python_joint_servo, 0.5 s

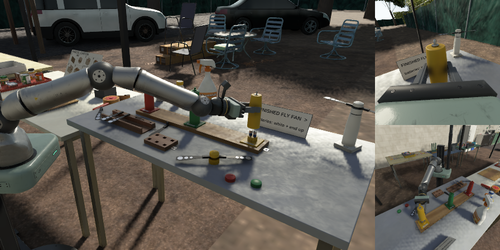R joints -11 65 -16 51 137 26 52, 948 121 170, 93 33 -15, 33 -94 2, 44. Torso joints 501. Base. Camera 684 -920 566, 1 91 -41, 100 -1 0
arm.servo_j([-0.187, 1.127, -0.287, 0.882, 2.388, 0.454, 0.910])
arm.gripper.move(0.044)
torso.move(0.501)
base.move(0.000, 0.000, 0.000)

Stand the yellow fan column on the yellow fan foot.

arm.servo_j([-0.189, 1.143, -0.290, 0.882, 2.446, 0.466, 0.871])
arm.gripper.move(0.033)
